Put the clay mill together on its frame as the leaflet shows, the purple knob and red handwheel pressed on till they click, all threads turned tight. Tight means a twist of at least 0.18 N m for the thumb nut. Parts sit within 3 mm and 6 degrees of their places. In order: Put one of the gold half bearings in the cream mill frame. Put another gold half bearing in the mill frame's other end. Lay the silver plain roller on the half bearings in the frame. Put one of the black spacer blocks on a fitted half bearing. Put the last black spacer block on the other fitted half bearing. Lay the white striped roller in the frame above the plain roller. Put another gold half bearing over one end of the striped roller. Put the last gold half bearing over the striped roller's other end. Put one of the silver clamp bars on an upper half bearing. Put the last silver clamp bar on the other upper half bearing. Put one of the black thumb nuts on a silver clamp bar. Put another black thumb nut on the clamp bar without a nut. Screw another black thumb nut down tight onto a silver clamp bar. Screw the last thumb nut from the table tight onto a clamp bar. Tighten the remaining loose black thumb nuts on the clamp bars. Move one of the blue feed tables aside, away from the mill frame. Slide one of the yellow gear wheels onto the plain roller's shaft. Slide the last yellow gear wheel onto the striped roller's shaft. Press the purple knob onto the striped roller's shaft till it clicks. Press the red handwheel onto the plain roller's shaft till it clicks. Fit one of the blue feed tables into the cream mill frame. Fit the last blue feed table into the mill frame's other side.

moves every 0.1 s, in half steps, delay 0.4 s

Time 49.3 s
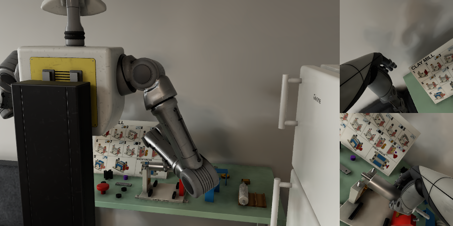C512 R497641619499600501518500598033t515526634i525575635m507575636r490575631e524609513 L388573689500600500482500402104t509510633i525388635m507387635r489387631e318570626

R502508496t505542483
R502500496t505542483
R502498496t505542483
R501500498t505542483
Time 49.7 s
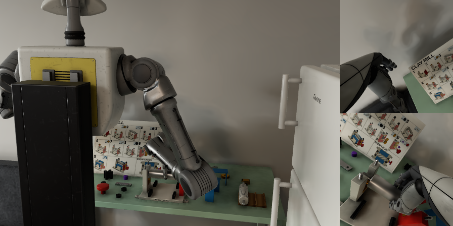C512 R497651619495600501518500598033t515526634i525575635m507575636r490575631e522610510 L388573689500600500482500402104t509510633i525388635m507387635r489387631e318570626

R499504497500500496500t505542483
R496510498499500493500t505542483
R496512498499500493500t505542483
R496512498500500496500t505542483
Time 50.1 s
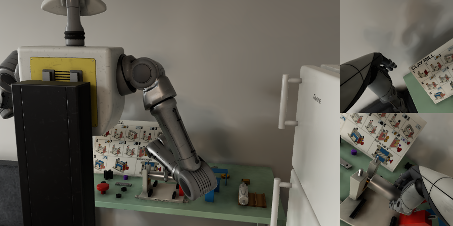C512 R497652619495600501518500598033t515526634i525575635m507575636r490575631e522610510 L388573689500600500482500402104t509510633i525388635m507387635r489387631e318570626

R498508499t505542483
R499502497t505542483
R499498497t505542483
Rt505542483
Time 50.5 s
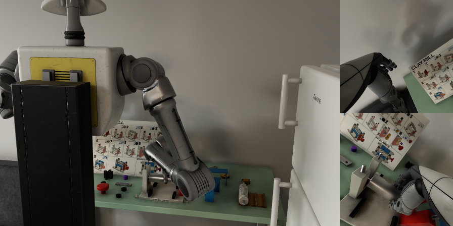C512 R497655619499600500518500598033t515526634i525575635m507575636r490575631e520610510 L388573689500600500482500402104t509510633i525388635m507387635r489387631e318570626

Rt505542483
Rt505542483
R501498498t503527492i498486496m499492497r500496499
Rt500505499i500498499m500498499r500499500
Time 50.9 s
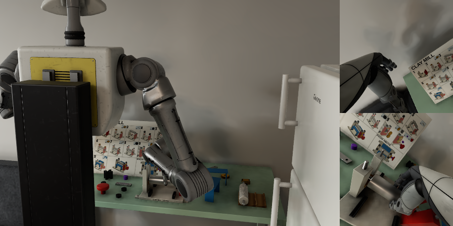C512 R497657619500600500518500598033t515526634i525575635m507575636r490575631e519611510 L388573689500600500482500402104t509510633i525388635m507387635r489387631e318570626

Rt500499500i500501500m500501500r500501500
hold
R499498497i500501500m500501500r500501500
Rt500500499m500501500r500501500
Rt500497499i500504500m500504500r500504500
Rt499493500i500508500m500506500r500507500
Rt499492500i500510500m500509500r499510500
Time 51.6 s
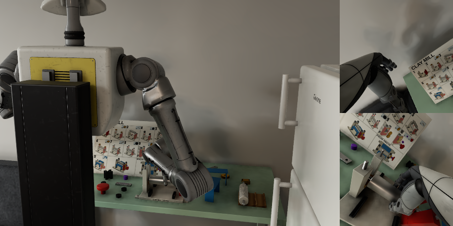C512 R497657619500600501518499598037t514523634i525577635m507577636r490577631e519611510 L387573689500600500482500402104t509510633i525388635m507387635r489387631e318570626

Rt499494500i500508500
Ri500503500
Rt500499500i499500500r500500499
R501498498i499498500r500499500
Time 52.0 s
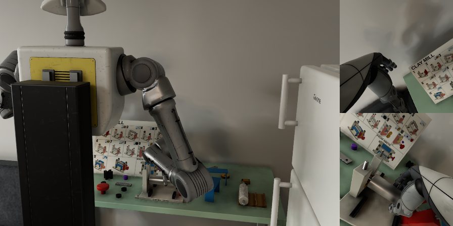C512 R497657619500600501518500598051t513517634i525585635m507584636r489585631e519611510 L388573689500600500482500402104t509510633i525388635m507387635r489387631e318570626

hold
R501492498i500499500
R499480497t500501500
R500466500
R501454503e517496518
R506452514e522496535
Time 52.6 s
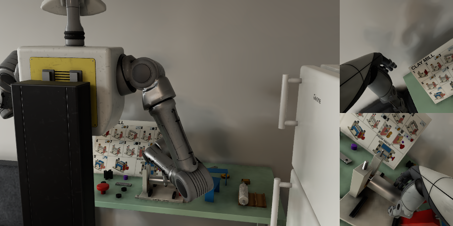C512 R497656619500600500518500598057t513514634i524587635m507587636r489587631e519611510 L388573689500600500482500402104t509510633i525388635m507387635r489387631e318570626

R516462547498498499500e528496563
R527478576498496499500
R534494593500494500500
R536506594500494500500
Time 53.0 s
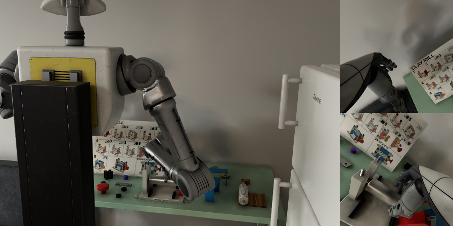C512 R497650620500600501518499598056t513515634i525587635m507587636r489587631e521610511 L387573689500600500482500402104t509510633i525388635m507387635r489387631e318570626

R536510594500494500500
R534510593
R535510596503496499500
R535512596503494499500
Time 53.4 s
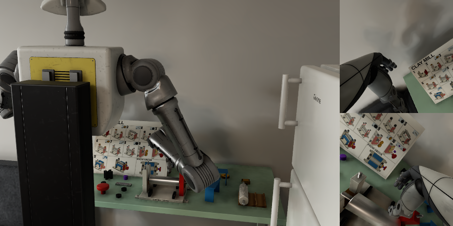C512 R503646637500600500515500599056t513515634i525587635m507587636r489587631e528609531 L388573689500600500482500402104t509510633i525388635m507387635r489387631e318570626

R536512594503494499500
R534512593503496499500
R534512593503496499500
R531512585503496499500
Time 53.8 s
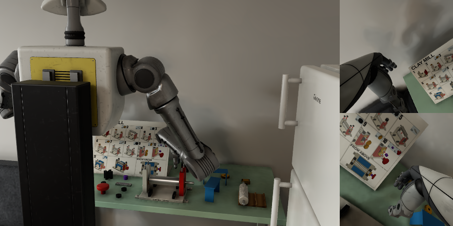C512 R509648655500600499512501599056t513515634i525587635m507587636r489587631e529607545 L388573689500600500482500402104t509510633i525388635m507387635r489387631e318570626

R526514566503496499500
R516520543
R507526520
R501524503
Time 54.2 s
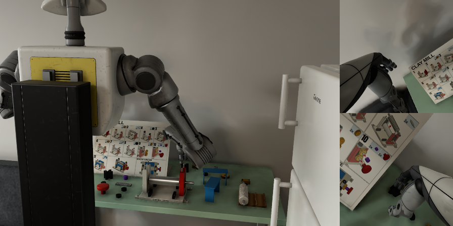C512 R517652679500600499507501600056t513515634i525587635m507587636r489587631e528600568 L388573689500600500482500402104t509510633i525388635m507387635r489387631e318570626

R500512496
hold
hold
hold
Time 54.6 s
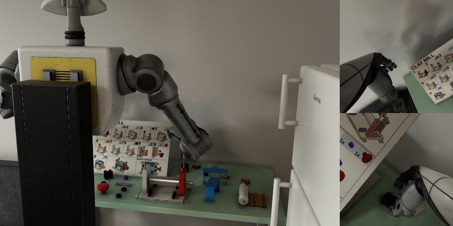C512 R521657687500600499506501600056t513515634i525587635m507587636r489587631e526598574 L388573689500600500482500402104t509510633i525388635m507387635r489387631e318570626

R499512497t500503500i500497500m500496499r500497500
R499524497502500501500t501506500i500494500m500493499r500494500
R498524499t501509501i500491500m500490500r500491500
R499518497t502510500i500490500m500490500r500490500
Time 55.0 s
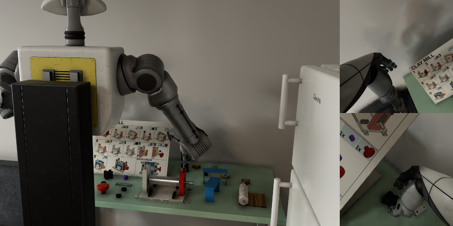C512 R520658687501600500506500600056t513515634i525587635m507587636r489587631e526598574 L388573689500600500482500402104t509510633i525388635m507387635r489387631e318570626

R499508497t502510500i500489500m500490500r500489500
Rt502509500i500493500m500495500r500495500
R499498497t500502500i500495500m500495500r500495500
Rt500498500i500499500m499500500r500496500
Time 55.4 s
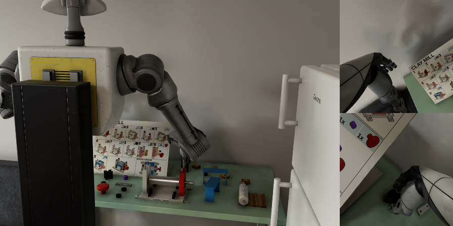C512 R520662687500600500506500600040t514522634i525579635m507578635r489579631e524599574 L388573689500600500482500402104t509510633i525388635m507387635r489387631e318570626

Rt500506498i500496499m499498499r500495500
Rt501515496i499493498m500497499
Rt502519495i499490497m500495499r500496499
Rt501517495r500495498
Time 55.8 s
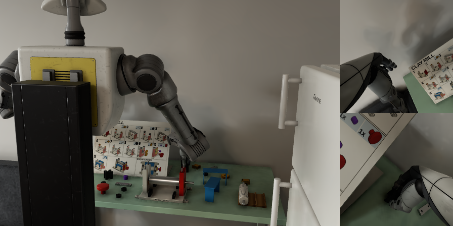C512 R520663687500600500506500600025t515529634i525570636m507571635r489571632e523599574 L388573689500600500482500402104t509510633i525388635m507387635r489387631e318570626

Rt501518495i499488496m500494498
Rt501518495
R499494497t501518495i499489497r500497499
R499482497t501519494
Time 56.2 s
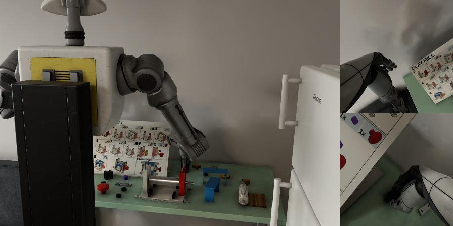C512 R520663687500600500506500600022t515531634i525569635m506569635r489568632e523599574 L388573689500600500482500402104t509510633i525388635m507387635r489387631e318570626

R501472498t501519494
R501478498t501519495
Rt501519495
R498498499499498502500t501519495
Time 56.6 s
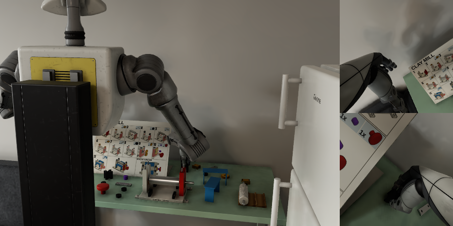C512 R520663687500600500506500600022t515530634i525569635m507569635r489568631e524599574 L388573689500600500482500402104t509510633i525388635m507387635r489387631e318570626

Rt501519494
R499496497500500500500t501519494
Rt501519494
Rt501519494
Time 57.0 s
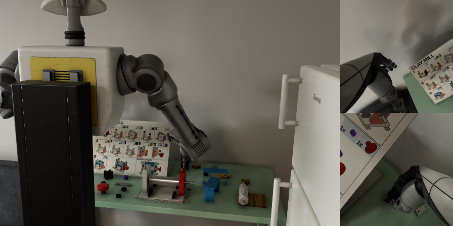C512 R520660687500600500506500600022t515531634i525569635m507569635r489568631e525599574 L388573689500600500482500402104t509510633i525388635m507387635r489387631e318570626

Rt501519494
R498496495500498500500t501519494
R500492484500496500500t501519494
R499484468500490500500t501519494
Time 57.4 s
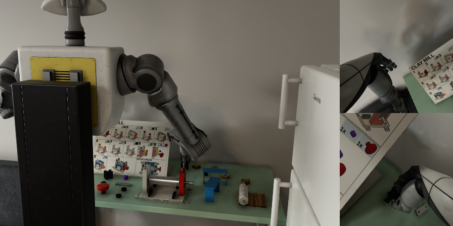C512 R520659687500600500505500600022t515531634i525569635m507569635r489568631e525599574 L388573689500600500482500402104t509510633i525388635m507387635r489387631e318570626

R497474451500484500500t501519494e518510458
R493464433500478500500t501519494e517516443
R491452420500472500500t501519494e524512434
R488440407500464500500t501519494e532504428
R485430397499456502500t501519494e535498426
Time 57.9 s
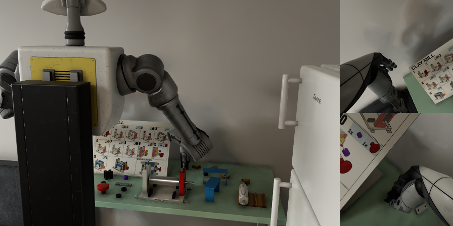C512 R520658684500600500502500600022t515531634i525569635m507569635r489568631e528599570 L387573689500600500482500402104t509510633i525388635m507387635r489387631e318570626

R480422385497448501500t501519494e538490425
R475416378497442501500t501519494e541484429
R472414374497440501500t501519494e539478432
R472420376496440503500t501519495e536476442
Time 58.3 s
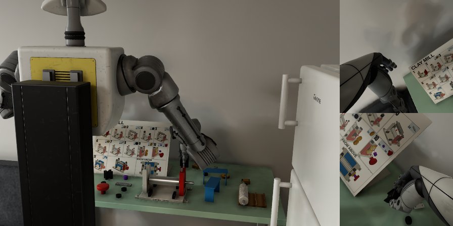C512 R518646665500600501477499597022t515531634i525569635m507569635r489568631e535602550 L388573689500600500482500402104t509510633i525388635m507387635r489387631e318570626

R472430387496444503500t501519495e532476454
R477446408497454501500t501519494e524480468
R484464437496468500500t501519494e516484483
R492482468495484502500t501519494
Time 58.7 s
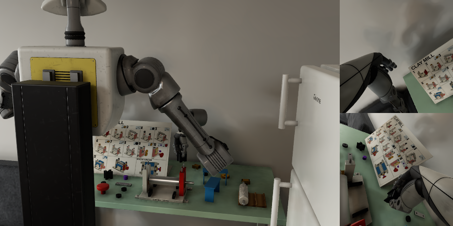C512 R513631642501600502444499583022t515531634i525569635m507569635r488568631e541599537 L388573689500600500482500402104t509510633i525388635m507387635r489387631e318570626

R497494489496494503500t501519494
Rt501519494
Rt501519494
Rt501519494
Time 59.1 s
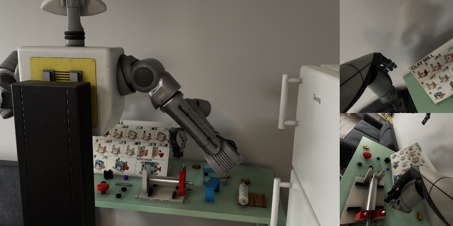C512 R509619622501600501419500559022t515531634i525569635m507569635r488568631e546595528 L388573689500600500482500402104t509510633i525388635m507387635r489387631e318570626

R500498496500498500500t501519494 L500502496500504500500t500497501i500503501m500503500r500503500
R504500493500492500500t501519494 L504510493500510500500t501494501i500507501m500507500r500507500
R507504488500484500500t501519494 L507520490500518500500t501491500i500509500m500509500r500509500
R510508485500478500500t501519494 L509528487500528500500t502490500i500509499m500510500r500510500
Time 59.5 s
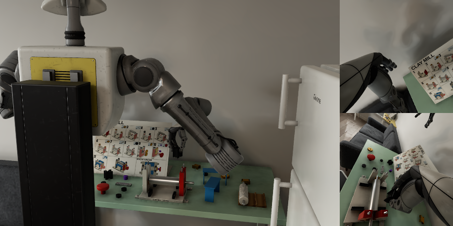C512 R509619621500600500419500558022t515531634i525569635m507569635r488568631e546595528 L388573689500600500482500402104t509510633i525388635m507387635r489387631e318570626

R514510483500474500500t501519494 L513534484501532498500t502491499i500509499m500510500r500510500
R515510481500470500500t501519494 L516538483501534498500t502491500i500510500m500511500r500510500
R516512479500470500500t501519494 L517538482500536500500t502490500i500510500m500511500r500510500
R515514481500470500500t501519494 L514540483500538500500t502490500i500510500m500511500r500511500
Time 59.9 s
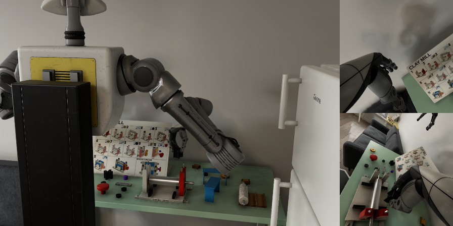C512 R510620620500600500414500551022t515531634i525569635m507569635r488568631e549593527 L389576688500600500472499404089t510501634i525397636m506396635r489395631e316572623

R514518483500474500500t501519494 L514540483501538498500t502490500i500505500m500505500r500505500
R508522486500480500500t501519494 L514540483499536497500t501497500i500505500m500505500r500505500
R506526489498488499500t501519495 L516538483499536497500t500497500i500504500r500504500
R501526494t501519495 L516538483501536498500t500498500i500502500m500501500
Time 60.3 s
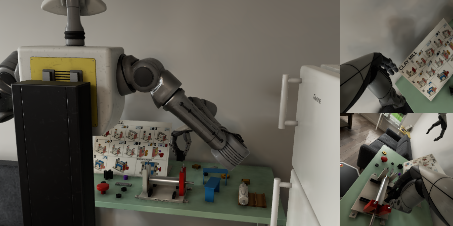C512 R513622617500600500406500534022t515531634i525569635m507569635r488568631e552589527 L392584685499600500451499413066t512491634i525408635m506408635r489407631e314574620

R499520497t501519494 L516540483500536500500t501485498i499508499m500504499
R499508497500500500500t501519494 L516540483500536500500t500499500i500501500m500501500
Rt501519494 L516538483500536500500
Rt500519494 L514538483498536499500
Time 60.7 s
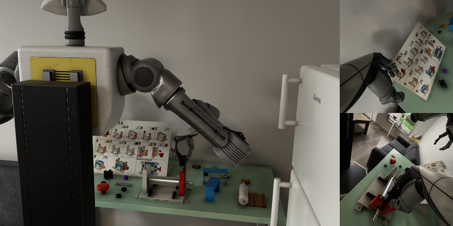C512 R515627614500600500402500519022t515531634i525569635m507569635r488568631e553588527 L396593682500600500429500430051t513483634i525416635m506416635r489415631e312576617

Rt500519494 L514538483499538497500
Rt500519494r501497499 L516540483501538498500
Rt500519494 L517540482500536500500
Rt500519494 L516538483500536500500
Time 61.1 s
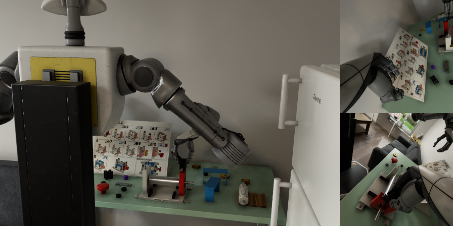C512 R515630614500600500402500519022t515531634i525569635m507569635r488568631e552589527 L400603678499600500411499455045t514480634i525418635m506418635r489417631e311576616

Rt500519494 L516538483500536500500
Rt500519494 L516538483500536500500
Rt500519494 L516538483500536500500
Rt500519494 L516538483500536500500
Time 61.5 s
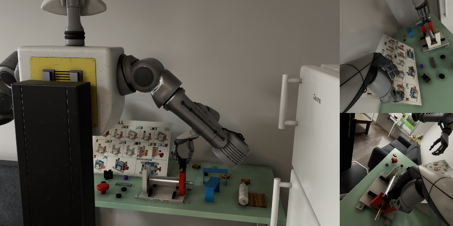C512 R515630614500600500402500519022t515531634i525569635m507569635r489568631e552589527 L404612675500600500402500482047t513481634i525418635m506417635r489417631e314577618

Rt500519494 L514540483500536500500
Rt501519494 L514538483500536500500
Rt501519494 L516538483498536499500
Rt501519494 L516538483500536500500
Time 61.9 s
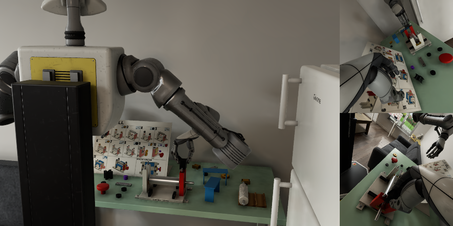C512 R515630614500600500402500519022t515531634i525569635m507569635r489568631e552589527 L407619672500600500400500506047t513481634i525418635m506417635r489417631e317577620

R498500499t501519494 L516538483500536500500
Rt501519495 L516540483500538500500
Rt501519495 L516538483500538500500
Rt501519494 L516538483500536500500
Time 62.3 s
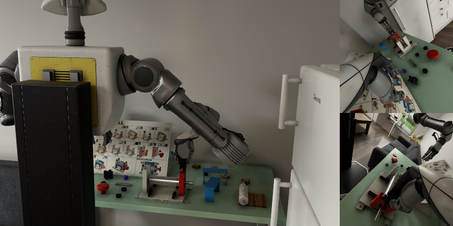C512 R515630614500600500402500519022t515531634i525569635m507569635r489568631e552589527 L410628669500600500406500533047t513481634i525418635m506417635r489417631e323578623

Rt501519494 L516538483500536500500
Rt501519494 L516538483500536500500
Rt501519494 L514538483502536501500
Rt501519494m499494498 L513538484502536501500
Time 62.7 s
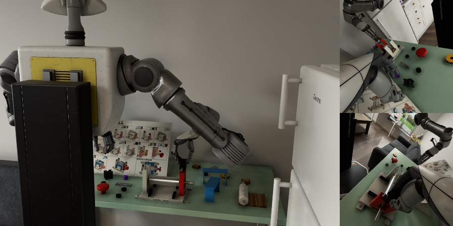C512 R515631614500600500402500519022t515531634i525569635m507569635r489568631e552589527 L414637666500600500419500558047t513481634i525418635m506417635r489417631e331580626

Rt501519494 L513538484500532500500
Rt501519494 L511536488500526500500
Rt501519494 L506532492502518501500
Rt501519494 L501530494
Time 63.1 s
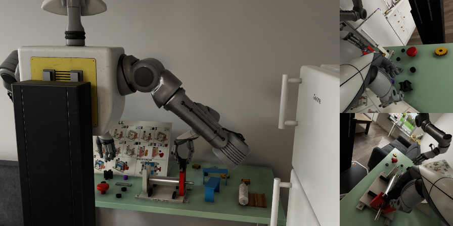C512 R515631614500600500402500519022t515531634i525569635m507569635r489568631e552589527 L418647662500600500440500580047t513481634i525418635m506417635r489417631e343581629

Rt501519494 L499524497500502500500
Rt501519494 L496512498
Rt501519494
Rt501519494
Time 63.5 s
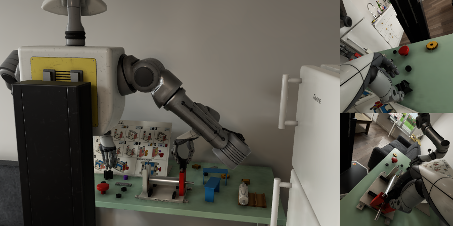C512 R515631614500600500402500519022t515531634i525569635m506569635r489568631e552589527 L421654661500600500454500589047t513481634i525418635m506417635r489417631e349582630

Rt501519494
Rt501519494
Rt501519494
R496496498t501519494 L497496496
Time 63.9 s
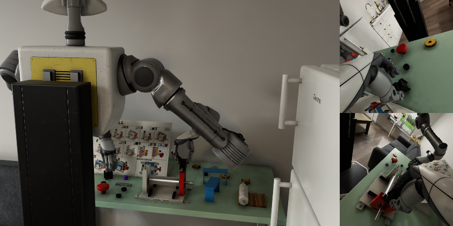C512 R515631614500600500402500519022t515531634i525569635m506569635r489568631e552589527 L421658660500600500455500589047t513481634i525418635m506417635r489417631e351583629

R496496500t501519494
Rt501519495e494508506
Rt501519495
Rt501519494
Rt501519494
R498500499500498500500t501519494
R498504499500494500500t501519494
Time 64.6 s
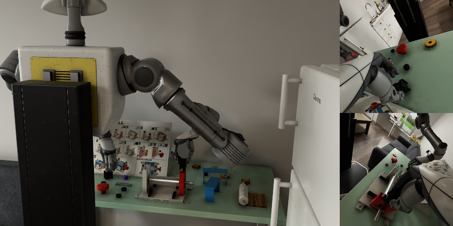C512 R515630614500600500402500519022t515531634i525569635m506569635r489568631e552589527 L421657660500600500455500589047t513481634i525418635m506417635r489417631e350583629

R498506499t501519494
R496506498t501519494
R496506498t501519494
R496506498t501519494
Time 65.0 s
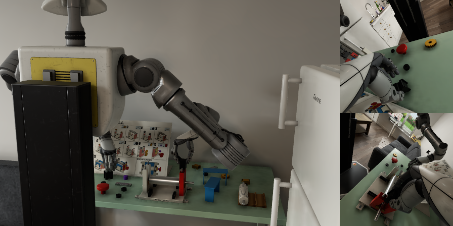C512 R515631614500600500402500518022t515531634i525569635m506569635r489568631e551590528 L421657660500600500455500589047t513481634i525418635m506417635r489417631e350583629

R498506499t501519494
R498506499t501519494
R498504499t500519494
Rt500519494
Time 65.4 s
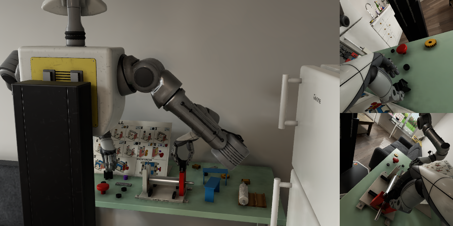C512 R515633614500600500401500516022t515531634i525569635m506569635r489568631e551590528 L421657660500600500455500589047t513481634i525418635m506417635r489417631e350583629

Rt500519494
Rt500519494
R497498496t500519494
R497508496t500519494
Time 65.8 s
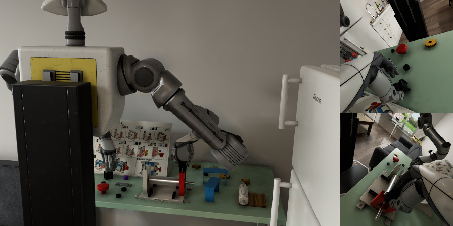C512 R515634614500600500401500516022t515531634i525569635m506569635r489568631e551590528 L421657660500600500455500589047t513481634i525418635m506417635r489417631e350583629

R498518499t500519494
R498530499t500519494
R496538498t500519494
R497536496t500519494
R499528497t500519494r499498499
R498522499501500498500t500519494
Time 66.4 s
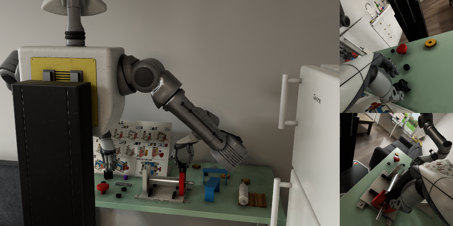C512 R515637614500600499401500516022t515531634i525569635m506569635r489568631e550592528 L421657660500600500455500589047t513481634i525418635m506417635r489417631e350583629

R496518498t500519494m500494497
R496512498t500519494
R498506499t500519495
R498502499t500519495
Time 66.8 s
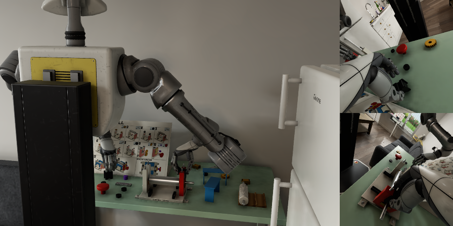C512 R515644614500600499401500516022t515531634i525569635m506569635r489568631e548593527 L421657660500600500455500589047t513481634i525418635m506417635r489417631e350583629

Rt500519495
Rt500519494
Rt500519494
Rt500519494 L498500499t500499500i500501500m500501500r500501500
